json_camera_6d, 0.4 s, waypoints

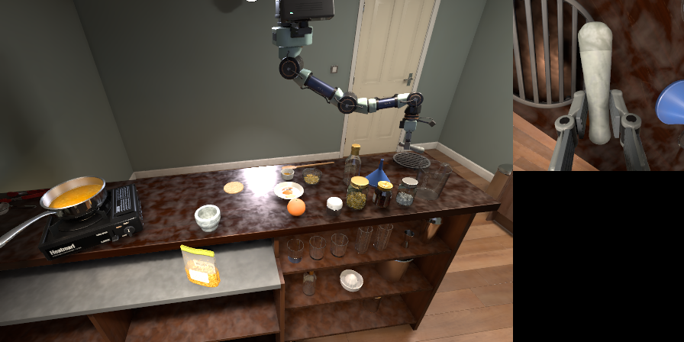R 775 -128 1326, 3 95 30, -50 28 -82, 24. Base. Camera 1786, -5 -85 -52
{"arm": {"position": [0.775, -0.128, 1.326], "rotation": [0.867, 0.130, -0.480, -0.497, 0.275, -0.823], "gripper": 0.024}, "base": [0.000, 0.000, 0.000]}

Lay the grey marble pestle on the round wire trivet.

{"arm": {"position": [0.825, -0.132, 1.376], "rotation": [0.777, 0.108, -0.621, -0.597, 0.441, -0.670], "gripper": 0.000}, "base": [0.000, 0.000, 0.000]}
